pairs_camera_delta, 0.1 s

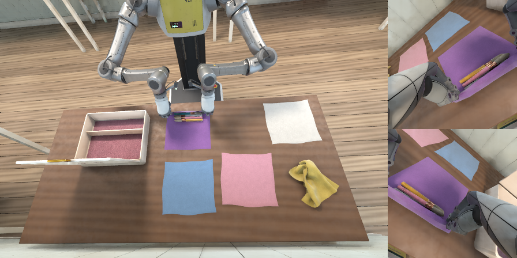R -141 -95 1108, 8 15 99, 4 99 -15, 0, tips 17 44 135, 24 55 136, 6 45 132, -11 52 131. L 68 -107 1093, 8 14 99, -4 -99 15, 0, tips 17 -44 134, 26 -51 135, 7 -53 136, -11 -52 132. Base. Camera 999, -9 -44 -89

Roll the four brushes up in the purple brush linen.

R: position x=+0 y=+13 z=-5 rotation rx=+4.6 ry=-0.3 rz=-0.3 grip=+1 thumb thumb_x=+2 thumb_y=+22 thumb_z=-10 index index_x=-3 index_y=-16 index_z=-7 middle middle_x=+0 middle_y=-1 middle_z=-1 ring ring_x=+0 ring_y=+0 ring_z=+0 | L: position x=+1 y=+14 z=-6 rotation rx=+4.4 ry=-0.3 rz=-0.4 thumb thumb_x=+2 thumb_y=-22 thumb_z=-9 index index_x=-4 index_y=+11 index_z=-5 middle middle_x=-1 middle_y=+7 middle_z=-4 ring ring_x=+0 ring_y=+0 ring_z=+0 | base forward=+0 left=+0 turn_left=+0.0
